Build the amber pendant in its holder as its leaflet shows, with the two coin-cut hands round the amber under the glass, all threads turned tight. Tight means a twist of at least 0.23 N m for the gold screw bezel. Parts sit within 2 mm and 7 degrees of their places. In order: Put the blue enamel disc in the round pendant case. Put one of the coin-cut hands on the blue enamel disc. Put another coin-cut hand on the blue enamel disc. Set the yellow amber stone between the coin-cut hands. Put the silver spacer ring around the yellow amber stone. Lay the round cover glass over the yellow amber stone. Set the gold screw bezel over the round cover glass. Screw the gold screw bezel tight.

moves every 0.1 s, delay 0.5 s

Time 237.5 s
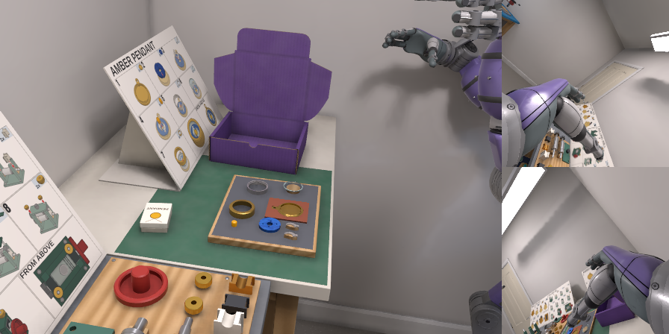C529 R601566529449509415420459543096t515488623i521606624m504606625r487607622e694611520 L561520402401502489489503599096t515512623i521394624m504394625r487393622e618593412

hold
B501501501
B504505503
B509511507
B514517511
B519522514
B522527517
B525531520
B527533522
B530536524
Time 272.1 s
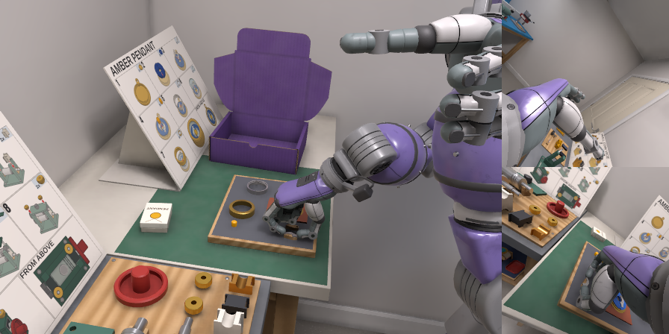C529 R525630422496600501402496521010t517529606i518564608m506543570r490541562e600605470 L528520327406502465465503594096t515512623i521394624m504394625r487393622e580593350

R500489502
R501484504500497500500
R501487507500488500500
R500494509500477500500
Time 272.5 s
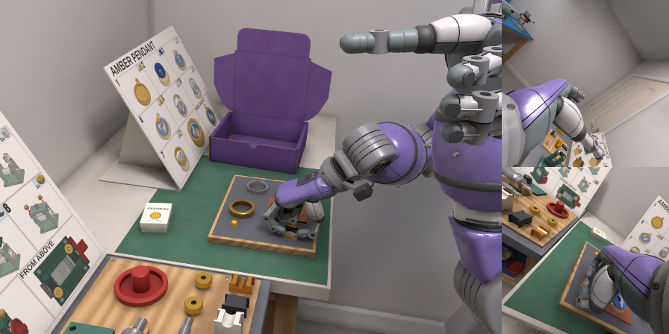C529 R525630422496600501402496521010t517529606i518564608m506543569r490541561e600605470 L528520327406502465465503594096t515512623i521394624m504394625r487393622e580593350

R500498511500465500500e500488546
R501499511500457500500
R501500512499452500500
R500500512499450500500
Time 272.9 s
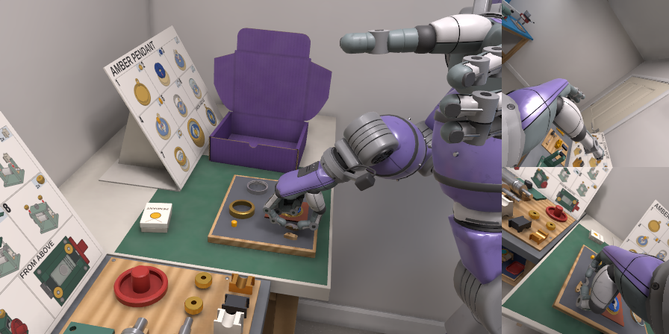C529 R525625423496600501402496517010t517529606i518564608m506543569r490541561e599605471 L528520326406502465465503594096t515512623i521394624m504394625r487393622e580593350

R500500513499450499500
R500500513499450499500
R500500512499450500500
R500500512499450500500e476482498
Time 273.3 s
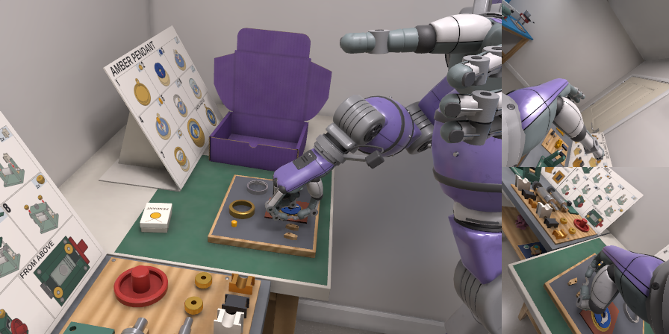C529 R525624427496600499406496466010t517529606i518564608m506543569r490541561e598600487 L528520327406502465465503594096t515512623i521394624m504394625r487393622e580593350

R500500511499450499500e472486487
R500500510499451499500
R500501510500450500500
R500501510500449500500
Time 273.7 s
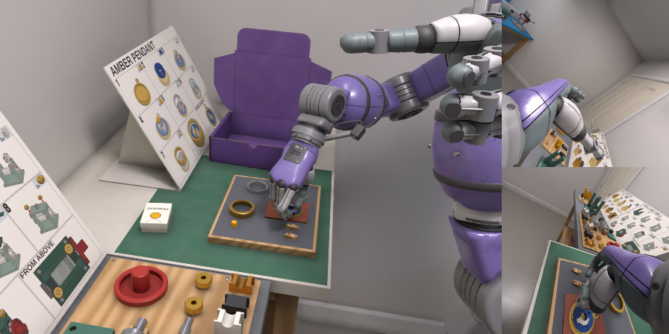C529 R525624432498600497452496413010t517529606i518564608m506543569r490541561e592588503 L528520327406502465465503594096t515512623i521394624m504394625r487393622e580593350

R500502509500450500500
R500502509501451500500
R501503507501452500500e471477468
R501504506501453500500e474473472
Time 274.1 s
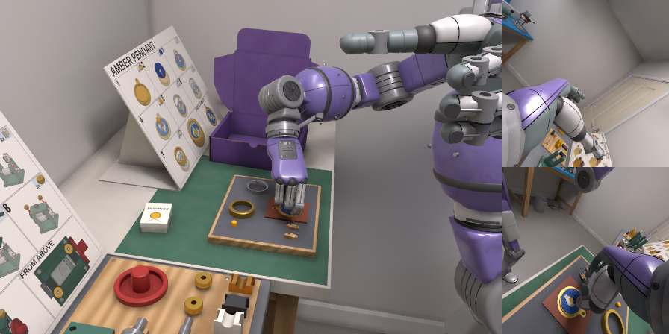C529 R526624437501600495521495402010t517529606i518564608m506543569r490541561e581581500 L527520327406502465465503594096t515512623i521394624m504394625r487393622e580593350

R500506505501462500500e480476477
R499507504501472500500e488485481
R500506502501486500500e495494489
Re499499496
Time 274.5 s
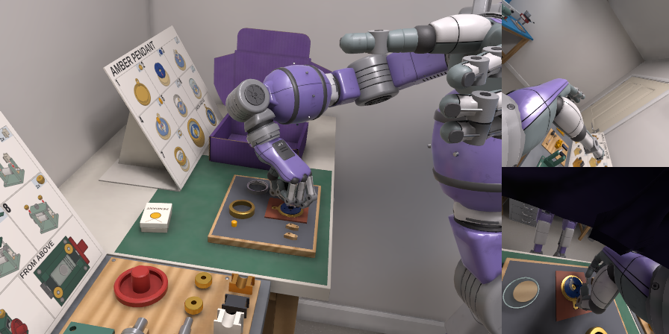C529 R526625441504600496580495440010t517529606i518564608m506543569r490541561e568574487 L527520327406502465465503594096t515512623i521394624m504394625r487393622e580593350

R500500500500499501500
hold
hold
hold
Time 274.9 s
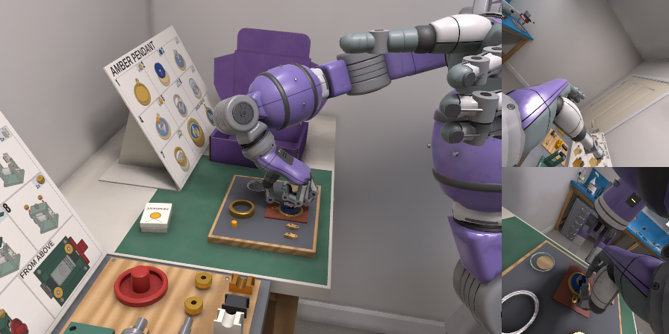C529 R526628443505600499599495485010t517529606i518564608m506543569r490541561e560565477 L527520326406502465465503594096t515512623i521394624m504394625r487393622e580593350

hold
R500502500
R500503499500499500500
hold
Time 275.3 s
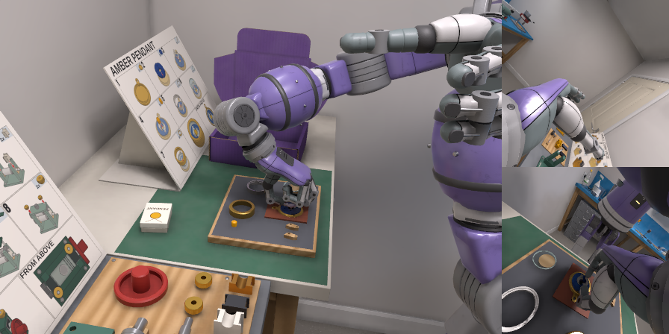C529 R526628443504600499599496487010t517529606i518564608m506543569r490541561e560565476 L528520327406502465465503594096t515512623i521394624m504394625r487393622e580593350

hold
R499500500
hold
R500500500
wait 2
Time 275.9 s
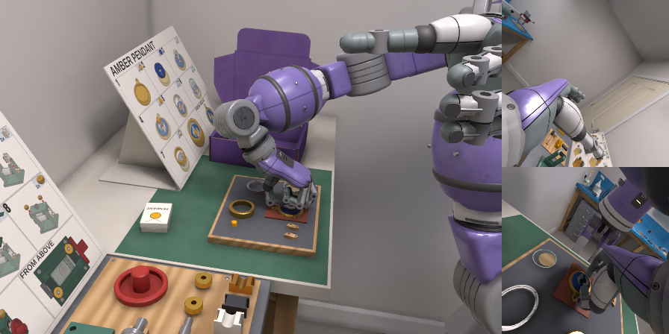C529 R526629442504600499599496488010t517529606i518564608m506543569r490541561e560565475 L527520327406502465465503594096t515512623i521394624m504394625r487393622e580593350

hold
R500501500
R500502500
hold
R500501500
R500500500
Rt500501500i500496498r500501500
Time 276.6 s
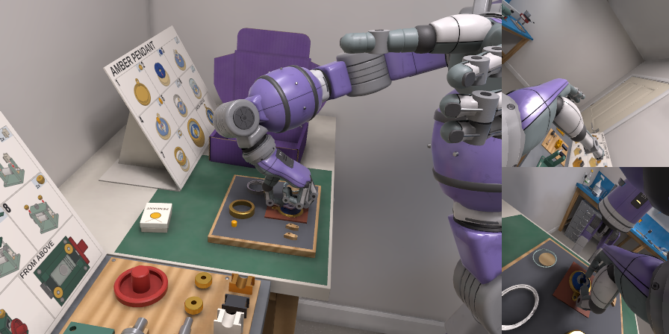C529 R526629442504600499599496488010t517529606i518564608m506543569r490541561e560565475 L528520327406502465465503594096t515512623i521394624m504394625r487393622e580593350

hold
hold
hold
hold
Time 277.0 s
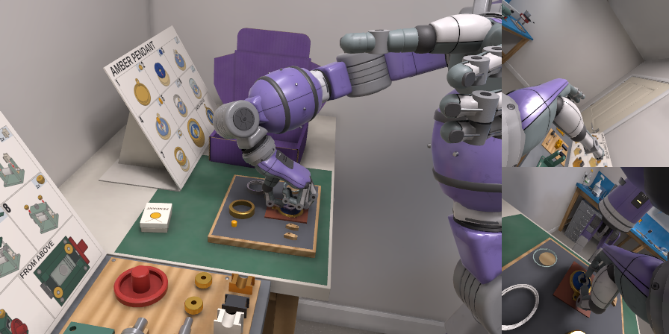C529 R526629442504600499599496487010t517529606i518564608m506543569r490541561e560565475 L528520327406502465465503594096t515512623i521394624m504394625r487393622e580593350

hold
R500499500
R500498500
hold
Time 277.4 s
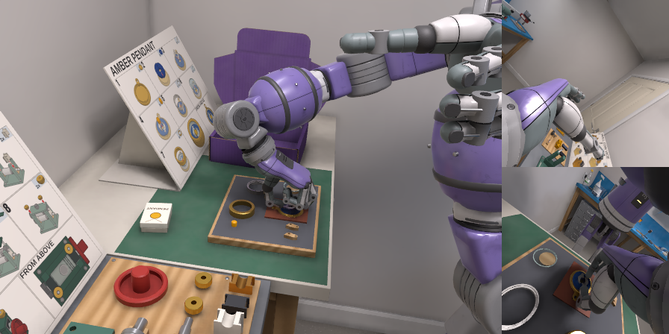C529 R526629442504600499599496488010t517529607i518563607m506543569r490541561e560565475 L527520327406502465465503594096t515512623i521394624m504394625r487393622e580593350

hold
hold
hold
hold
hold
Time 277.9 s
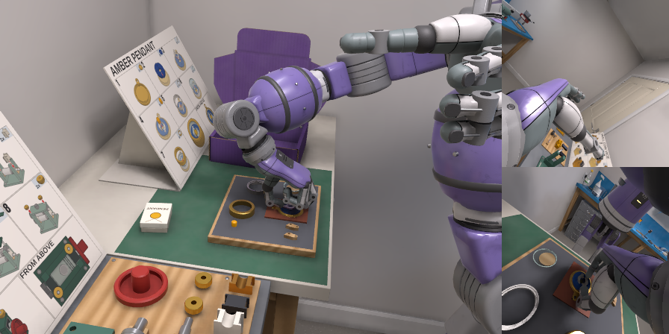C529 R526629442504600499599496488010t517529607i518563607m506543569r490541561e560565475 L528520327406502465465503594096t515512623i521394624m504394625r487393622e580593350

hold
hold
hold
R500499500500503500500
R500498500500507500500
R500499500
hold
R500501499
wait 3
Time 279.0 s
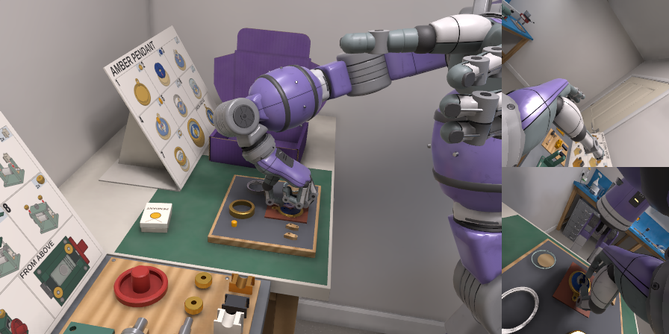C529 R526628442504600499598496483010t517529607i518563607m506543569r490541561e560565476 L527520327406502465465503594096t515512623i521394624m504394625r487393622e580593350

hold
R500501500t500502499i500498500
hold
hold
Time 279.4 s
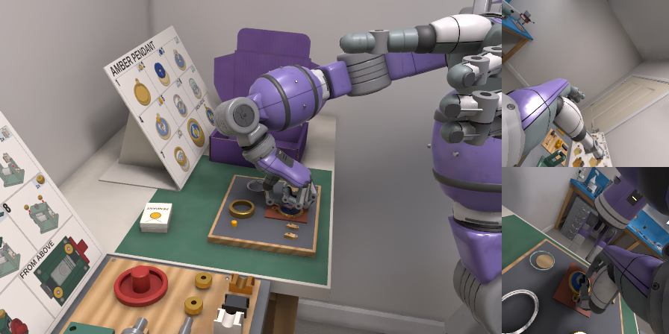C529 R526628442504600499598496481010t517529607i518563607m506543569r490541561e560565476 L528520327406502465465503594096t515512623i521394624m504394625r487393622e580593350

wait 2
R500501500
hold
R500502500
hold
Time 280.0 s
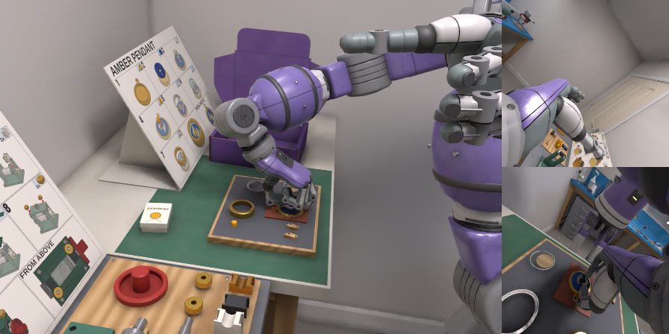C529 R526629442504600499598496481009t517529607i518564608m506543569r490541561e560565476 L528520327406502465465503594096t515512623i521394624m504394625r487393622e580593350

R500502500
hold
hold
hold
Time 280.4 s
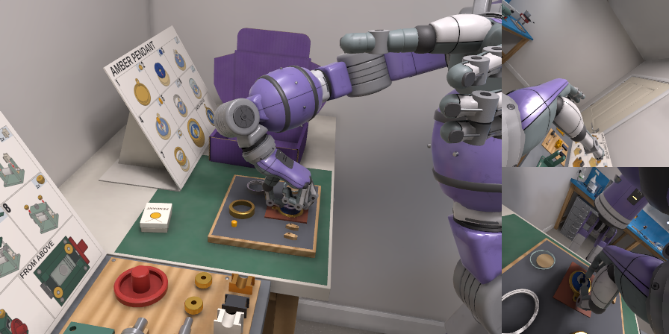C529 R526629442504600499598496481009t517529607i518564608m506543569r490541561e560565476 L528520327406502465465503594096t515512623i521394624m504394625r487393622e580593350

Rt500501499i500499499
Rt501500500i500499500
Rt500499500i500501500
Rt500498500i500502500
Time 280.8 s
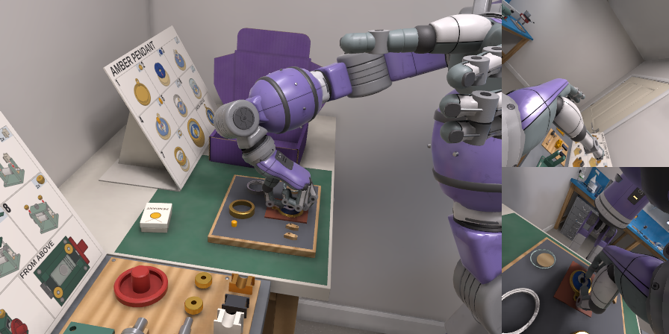C529 R526630442504600499598496481009t517529607i518564608m506543569r490541561e560566476 L528520327406502465465503594096t515512623i521394624m504394625r487393622e580593350

Rt499497500i499503500
Rt499495500i499506499m500500502r500499502
Rm500500504r500499503
Rm500500504r500499504
Ri500501500m500500503
Rr500500502
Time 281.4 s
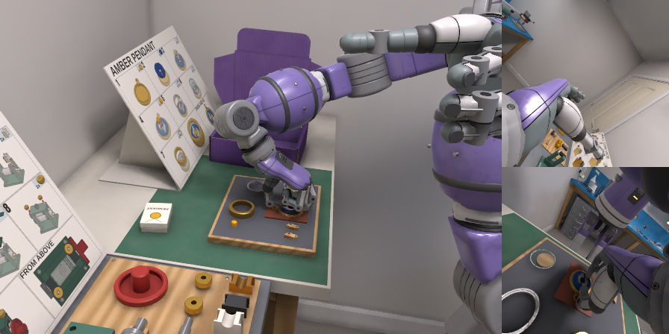C529 R526630442504600499598496481011t518528607i518564608m506543569r490541561e560566476 L528520327406502465465503594096t515512623i521394624m504394625r487393622e580593350

hold
hold
R500499500
R500498500
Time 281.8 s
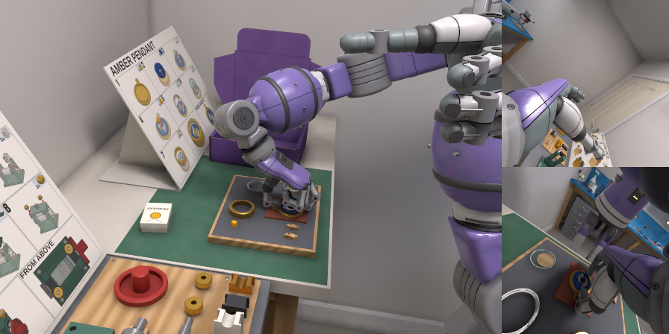C529 R526630442504600499598496481018t517524607i517570607m506543572r490540564e560566476 L528520327406502465465503594096t515512623i521394624m504394625r487393622e580593350

R500497500
R500496500
R500496500
hold
R500499500
hold
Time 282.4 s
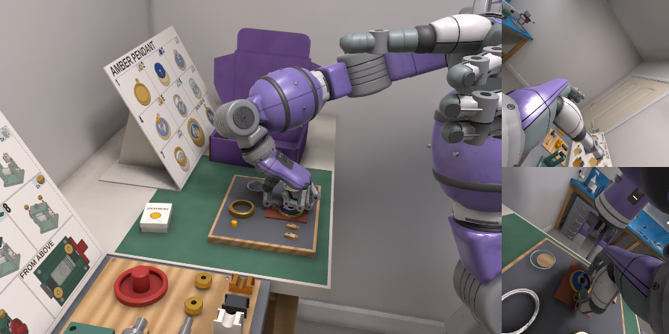C529 R526629442504600499598496481018t517523607i517570608m506543574r490540566e560566476 L528520327406502465465503594096t515512623i521394624m504394625r487393622e580593350

hold
hold
R500499500t501505500i501495500
R500498500
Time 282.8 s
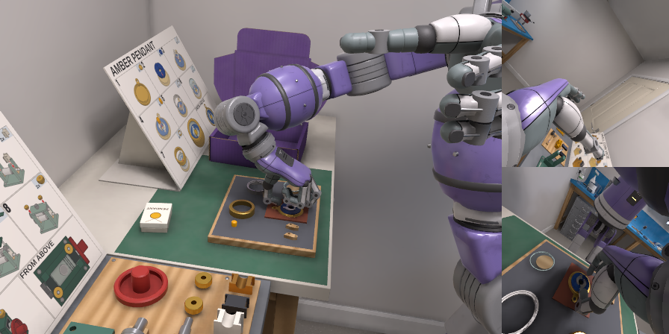C529 R526628442504600499598496481018t517523607i517570608m506543574r490540566e560565477 L528520327406502465465503594096t515512623i521394624m504394625r487393622e580593350

R500495500i500495500
R499493500t500502500i500497500
R496489499500502500500e497491501
R493486498500505500500t500502500e495487499
R489489496500514500500t500499499i500498499e496491500
R487496494500526499500t500500499i500497499m500500498r500500498e499498503
R484500493500539499500i500499500m500500501r500499500e504504512
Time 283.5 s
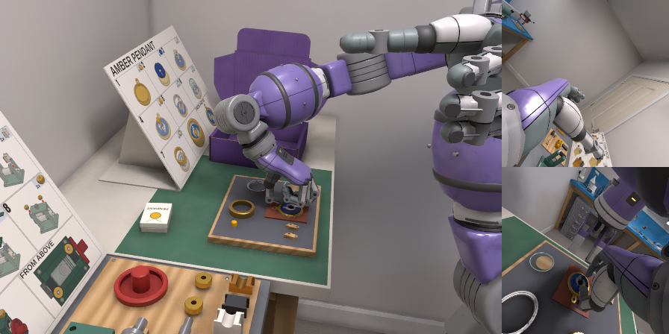C529 R526627442504600499598496482012t518528607i518566608m506543574r490540566e560565477 L527520327406502465465503594096t515512623i521394624m504394625r487393622e580593350

R481499493500547500500t500502500i500499500m500500499r500500499e509506521
R480500492499551500500i500501501m500501501r500500501e515512528
R480500492499552500500
R480501492500553500500
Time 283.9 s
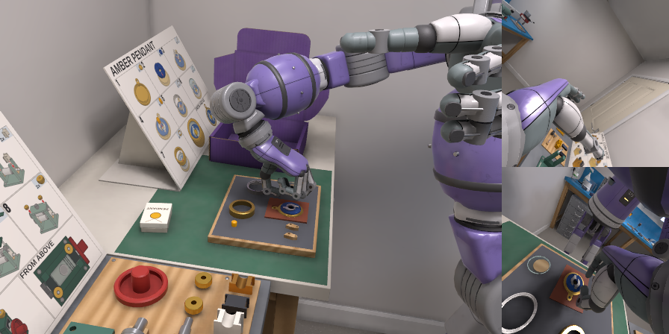C529 R523622441504600498596496473009t518530607i518564607m506543574r490540566e559561477 L528520327406502465465503594096t515512623i521394624m504394625r487393622e580593350

R479500492500552501500m500500501
R480502492499552501500
R482502492499551501500e517504524
R484502492499550501500e514505516
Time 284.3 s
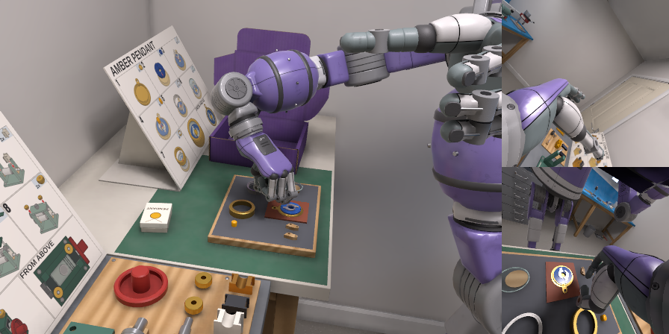C529 R516622438503600496562495422008t517530606i518563607m506543573r490540565e561563484 L528520327406502465465503594096t515512623i521394624m504394625r487393622e580593350

R484503491499550501500e515519503
R486506492500549501500e514530490
R488507493500547501500e510529483
R490508496500539502500
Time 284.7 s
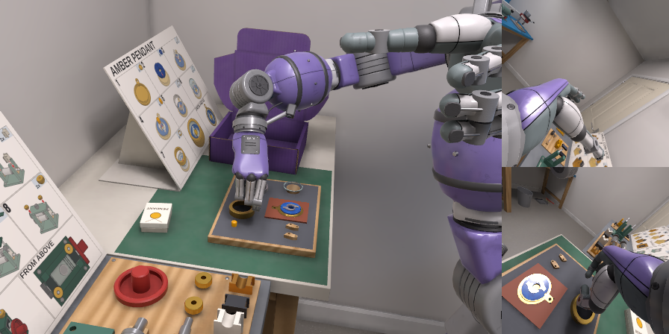C529 R507622434500600496491496400008t517531606i518563608m506544574r490540566e569568496 L528520327406502465465503594096t515512623i521394624m504394625r487393622e580593350

R494512497500528501500
R498510499500515501500
hold
R500501500501501501500
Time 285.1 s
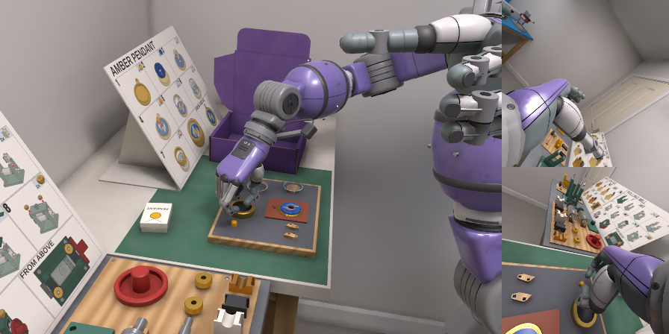C529 R500624431498600497428496431008t518531606i518563608m506544574r490540566e575575498 L527521327406502465465503594096t515512623i521394624m504394625r487393622e580593350

hold
hold
hold
hold
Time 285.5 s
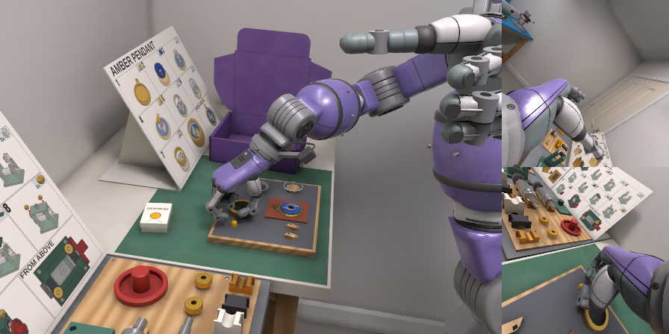C529 R497628430496600497406495466008t518531606i518563608m506544574r490540566e577582492 L527520326406502465465503594096t515512623i521394624m504394625r487393622e580593350

R501504500
R502507500
R501508500
R500506500
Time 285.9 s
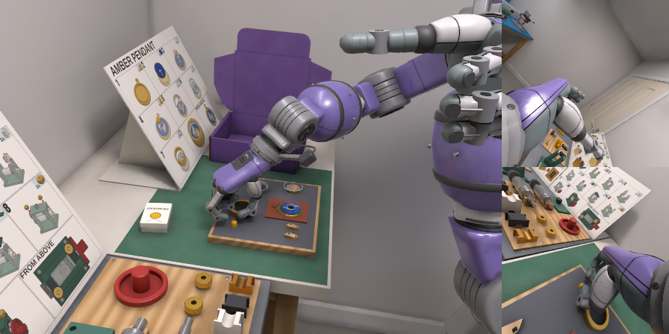C529 R497628430495600498406495467008t518531606i518563608m506544574r490540566e577582492 L527520327406502465465503594096t515512623i521394624m504394625r487393622e580593350

R500504500
hold
hold
hold
Rt500505500i500495500
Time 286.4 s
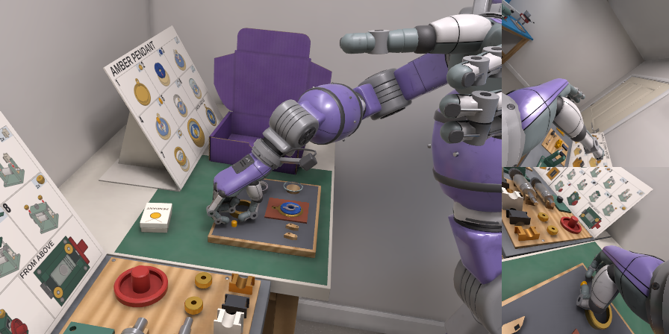C529 R498630430495600498406494467008t518531606i518563608m506544574r490540566e577583491 L528520327406502465465503594096t515512623i521394624m504394625r487393622e580593350

hold
Ri501495500
Ri501495500
Ri500497500
Rt500498499i500498498m500500499
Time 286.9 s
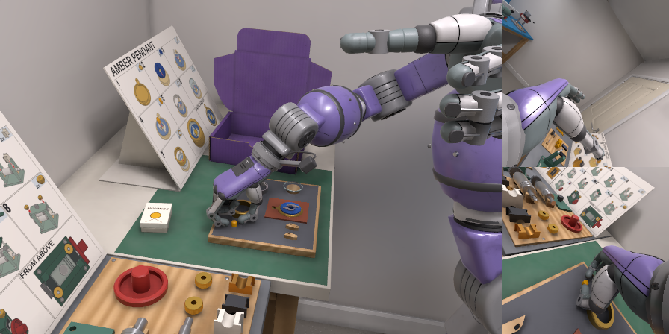C529 R498631430495600498406495467008t518531606i518563608m506544574r490540566e578583491 L528520327406502465465503594096t515512623i521394624m504394625r487393622e580593350

Rt500499499m500500497r500500498
Rt501502499i501497499r500500497
Ri500498500m500500497
Rm500500497r500500497
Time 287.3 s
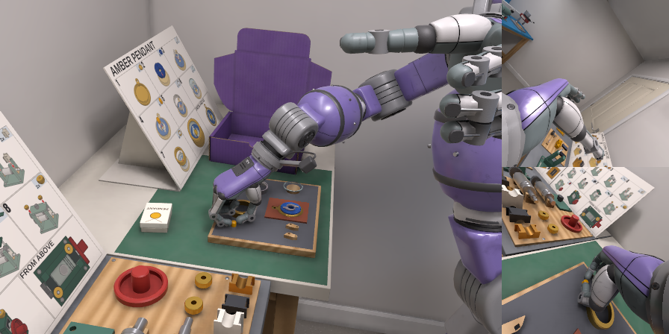C529 R498631430495600498406494467000t517535606i519557609m506544574r490540566e578583491 L528520327406502465465503594096t515512623i521394624m504394625r487393622e580593350

Rr500501498
R500500500m500500498r500501498
R500499500t500502499
R500497500
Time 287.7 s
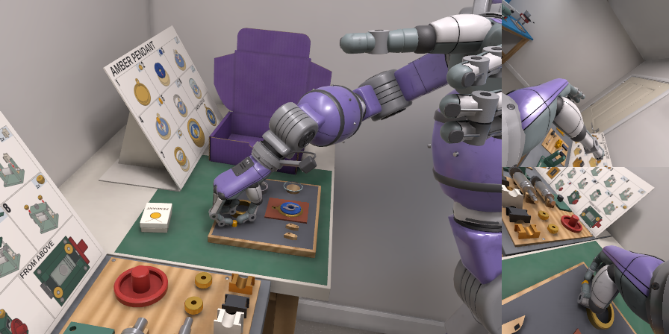C529 R498631430495600498406494467001t518534606i519556607m507544572r490540564e578583491 L528520327406502465465503594096t515512623i521394624m504394625r487393622e580593350

R500495500
R500491500
R501484500
R509480504
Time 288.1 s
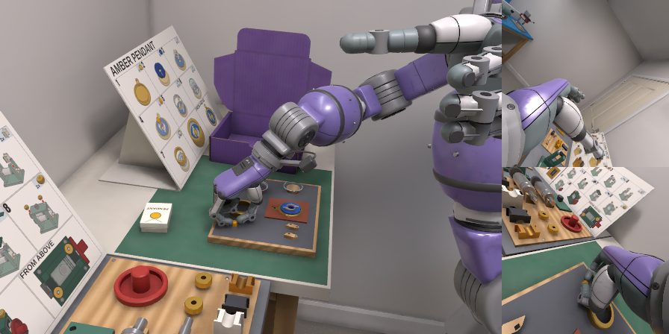C529 R498631430495600498406495467000t518534606i519556608m507544569r490541561e578583491 L528520327406502465465503594096t515512623i521394624m504394625r487393622e580593350

R522482511
R535490518
R541496521e526498534
R543501521500499499500
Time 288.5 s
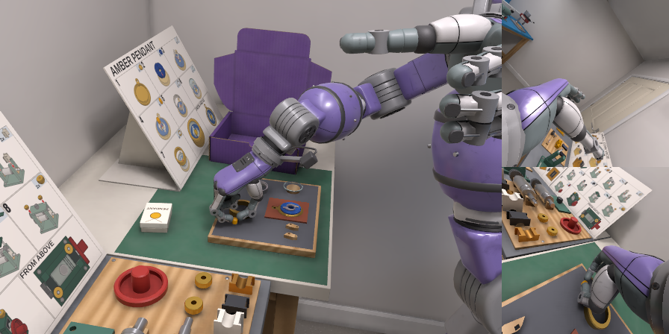C529 R498628430495600498406495467000t518535606i519556608m507544568r490541561e577583492 L527520327406502465465503594096t515512623i521394624m504394625r487393622e580593350

R543504521
R535508517
R524514512
R513514506
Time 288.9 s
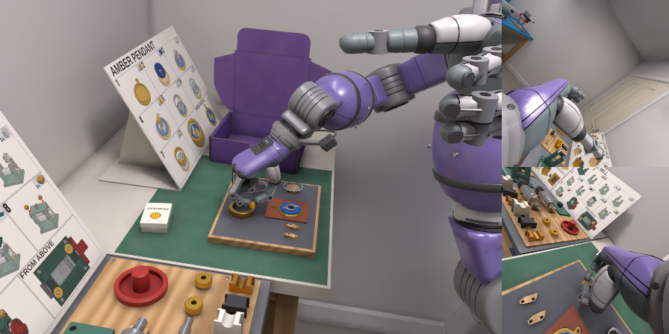C529 R508622435494600498406494467000t518535606i519556608m507544568r490541561e582582499 L527520327406502465465503594096t515512623i521394624m504394625r487393622e580593350

R505509503
hold
hold
hold
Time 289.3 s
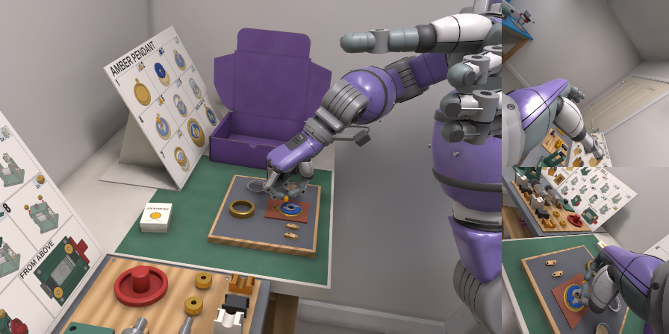C529 R524624443495600498406494466000t518535606i519556608m507544568r490541561e594581512 L528520327406502465465503594096t515512623i521394624m504394625r487393622e580593350

hold
hold
hold
R500501500
R500502500
